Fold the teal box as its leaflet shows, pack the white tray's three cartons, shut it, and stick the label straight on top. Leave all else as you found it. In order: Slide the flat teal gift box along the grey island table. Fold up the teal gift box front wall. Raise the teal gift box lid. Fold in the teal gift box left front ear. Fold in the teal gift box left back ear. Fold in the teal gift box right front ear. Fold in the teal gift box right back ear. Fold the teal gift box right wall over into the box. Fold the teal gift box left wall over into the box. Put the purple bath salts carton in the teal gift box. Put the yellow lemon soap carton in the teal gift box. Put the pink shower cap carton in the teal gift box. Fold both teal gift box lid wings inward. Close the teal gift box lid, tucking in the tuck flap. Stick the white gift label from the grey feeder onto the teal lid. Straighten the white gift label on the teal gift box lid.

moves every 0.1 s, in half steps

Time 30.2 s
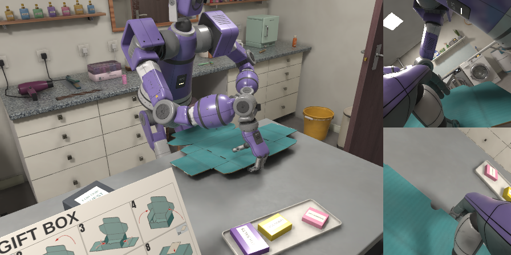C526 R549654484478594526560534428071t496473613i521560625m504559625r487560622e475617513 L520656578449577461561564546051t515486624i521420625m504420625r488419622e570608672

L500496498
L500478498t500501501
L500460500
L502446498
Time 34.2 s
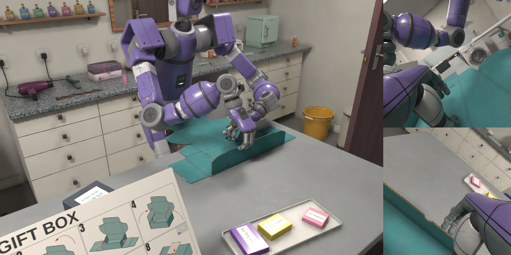C526 R541639495488598514563518425072t496473613i521561626m503560626r487560622e465619511 L539653531460587470569550552044t517478622i521420625m504420625r488419622e580623628

R531454456502500502500i501501499 Lt494522499
R518468476i498496499 Lt494520500
Ri497495500
Ri498496500
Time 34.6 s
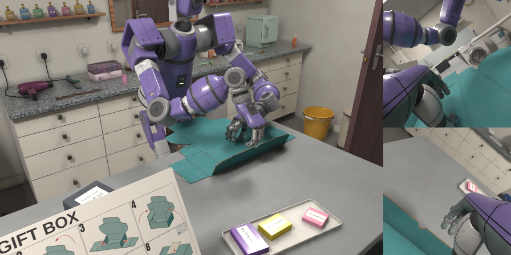C526 R546631488487598516563521425073t496473613i522561625m504560625r487560622e471613508 L539654531460587470569550552042t517477620i521420625m504420625r488419622e579624628

R500502498
hold
hold
R502502498
R502504496
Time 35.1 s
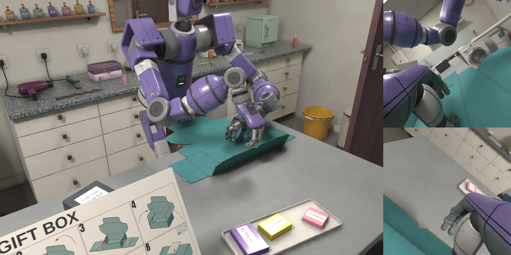C526 R546632487487598515563520425072t496473613i521560625m504560625r487560622e471613508 L539654531460587470569550552042t517477620i521420625m504420625r488419622e579624628

hold
hold
hold
R484500502498494496500t519519511i500505500m500505500r500505500
R466500502496486490500t519525511
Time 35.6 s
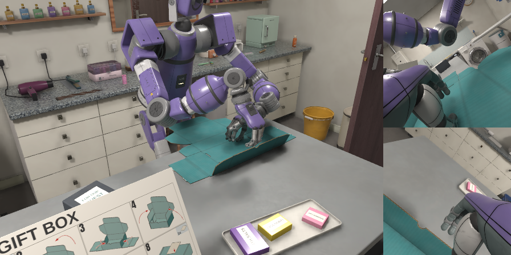C526 R545632487488598515565519426069t500476616i521561625m504561625r487561622e469614508 L539654531460587470569550552042t517477620i521420625m504420625r488419622e579624628

R446502501494478484500e416522495
R434502503492472480500t504509502
R428500503490468478500t501503501
R428500503488468478500t500507500
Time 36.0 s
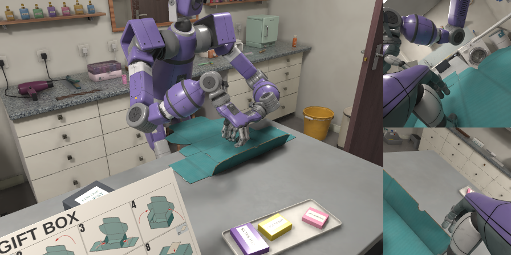C526 R533632488499600507579505439052t515497624i521564625m504565625r487565622e449619508 L539654531460587470569550552042t517477620i521420625m504420625r488419622e579624628

R428502503488468478500t500512500
R428502503490468478500t500511500
R428502503490468478500t500512500
R428502503490470480500t500514500
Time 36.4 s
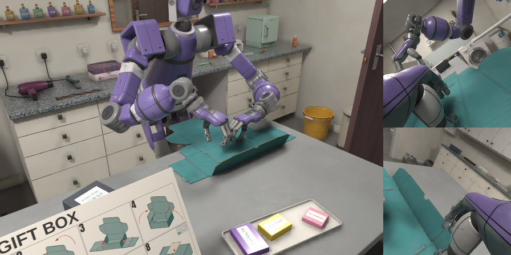C526 R518631488515599501590487459039t515511625i521564625m504565625r487565622e423619513 L539654531460587470569550552042t517477620i521420625m504420625r488419622e579624628

R426502503490470478500t500515500
R426502503490468478500 L500512500
R428502503492468478500t501510498i499494498m501497499 L496484498e510490500
R428504505492468478500t500503500i499500500m501500500e421462551 L496458494500500502500
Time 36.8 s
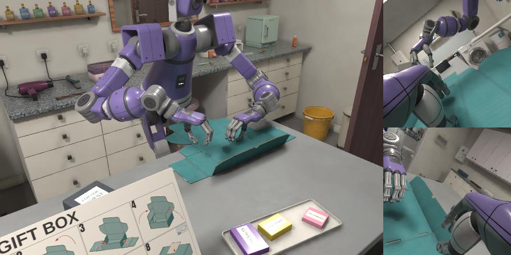C526 R503631489531595499594470482023t515526624i521563625m504564625r487565622e400610522 L538652530460587470569550552049t514484621i521420625m504420625r488419622e580623628

R430508513492470476500t500504500i500499500m500499500e439486563 L512458480496500510500
R428514523494470474500t501511497i500496499m500498499e459512575 L526474466494500518500t501497501
R427524537500472472500t500501500i500501500m500501500e477536588 L545490449492498526500t503491502
R429532549504474470500i500503501 L557492435490498532500t503491502
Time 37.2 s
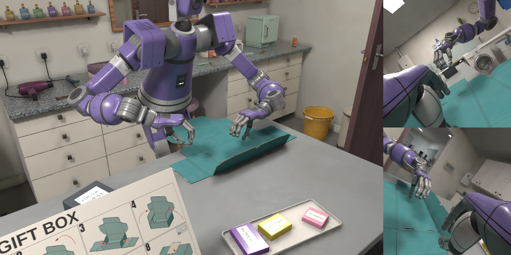C526 R489633493548588503588452502012t516534623i521560624m504563624r487565622e390611537 L543646524451581467563559551057t513492623i521420625m504420625r488419622e580623622

R429540561506474470500 L559508433490498534500
R431540565508474470500 L551520443490500528500
R433542567508472470500 L530530466494500516500
R435544567508472470500 L510532488498498506500
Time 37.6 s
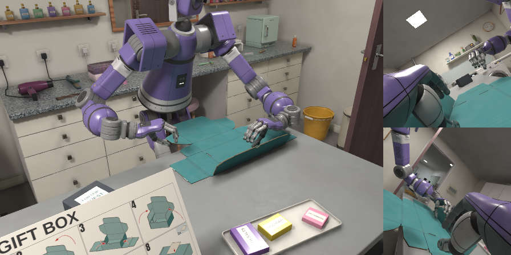C526 R476639504563577515576436512020t515529624i521564626m504565625r487565622e391619554 L552647513437567462550573546052t514487624i521420625m504420625r488419622e575626608

R433544569510472470500 L502536500
R435544569510472470500 L500532502
R437548569508472470500 L498528500t500505501
R443558567508472470500e514516508 Lt499510502
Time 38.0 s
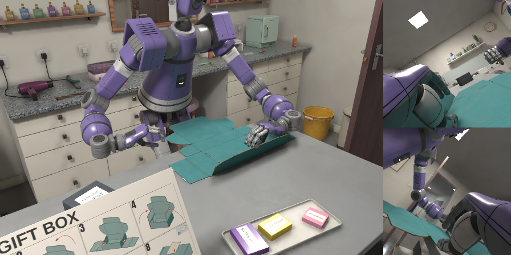C526 R460648520575558533554419521020t515529624i521564626m504565625r487565622e393622562 L553652512436566461549574546041t516476623i521420625m504420625r488419622e573627606

R465576558508478476500e524522496 Lt498515502
R489594546506484484500e534532486 Lt498519502
R514606536e536530472 Lt498521502
R530608528e542530471 Lt497523501
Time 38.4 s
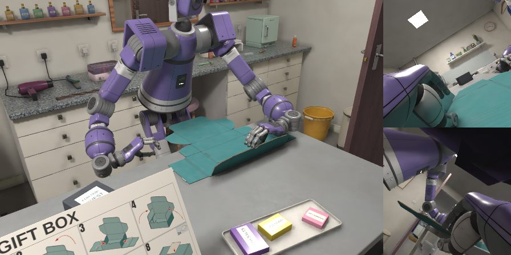C526 R456663530578547542541411523020t515529624i521564626m504565625r487565622e399628560 L553652512436566461549574546040t517475623i521420625m504420625r488419622e573627606

R550590533e546532489 Lt497526501
R567568543 Lt496527500
R585540555 Lt496529500
R593514559 Lt496531499
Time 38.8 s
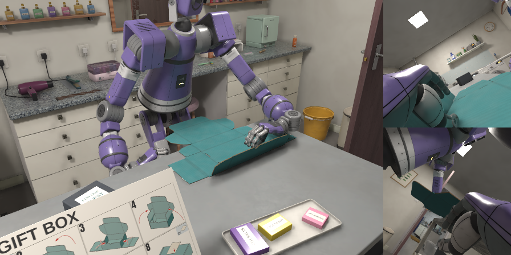C526 R467681538577546543540411523021t515529624i521564626m504565625r487565622e408634561 L553652512436566461549574546042t517477623i521420625m504420625r488419622e573627606

R595500559 Lt496532499
R597496561 Lt495533498
R597496561e529512542 Lt495534498
R591496557e530510534 Lt495534497
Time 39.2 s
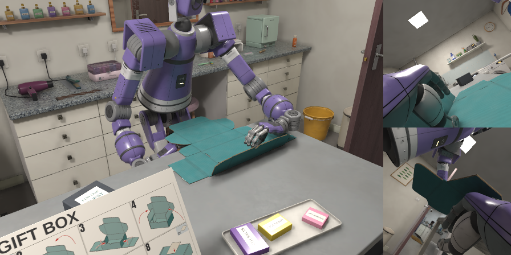C526 R489681552577547544541412523021t515529624i521564626m504565625r487565622e414637571 L553651512436566461549574546045t516480624i521420625m504420625r488419622e573627606

R579498549
R561498539 Lt495533496
R534498520 Lt496530497
Lt496527497
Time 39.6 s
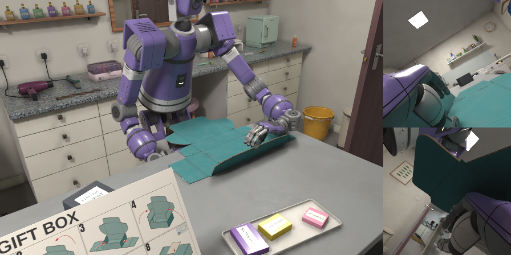C526 R502680561577547543541412523021t515529624i521564626m504565625r487565622e419639576 L553651512436566461549574546045t516480624i521420625m504420625r488419622e573627606

Lt496525498
Lt497523498
Lt497521499
Lt497519499
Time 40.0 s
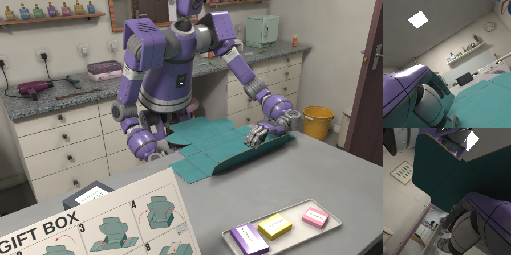C526 R502680561577547543541412523021t515529624i521564626m504565625r487565622e419639576 L553652512436566461549574546044t516479622i521420625m504420625r488419622e573627606

Lt497518499
R500500500
hold
Lt498518500
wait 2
